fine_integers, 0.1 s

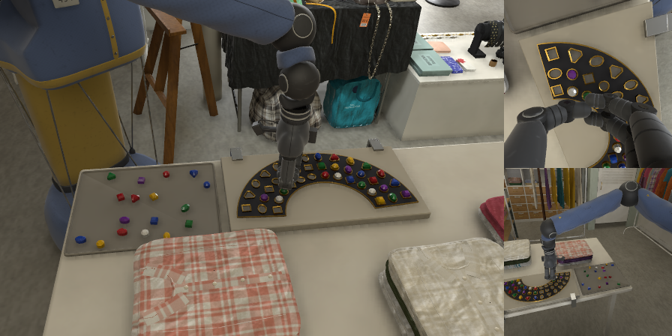R 890 57 43, 0 0 -100, -58 81 0, 0, tips 0 -6 157, 15 5 159, -15 5 159. Base. Camera 1339 -530 725, -52 54 -66, 70 71 3
89024,5661,4288,9553,-29885,-13,0,0,-637,15677,1517,472,15885,-1517,465,15919,0,0,0

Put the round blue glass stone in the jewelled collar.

88826,5545,4353,9682,-29836,-32,0,0,-826,15763,1517,563,15871,-1517,550,15900,-2,-6,0
